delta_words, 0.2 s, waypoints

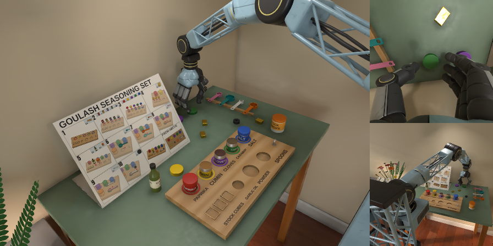R 3 632 1059, -1 100 -1, -80 -1 -60, 59, tips 0 -42 176, 30 40 178, 0 40 178, -30 40 178. Camera 686, -3 58 82, 100 5 0

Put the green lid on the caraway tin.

R down 7 away 1 tipaway 1 open 1t500500500m500500500r500501500
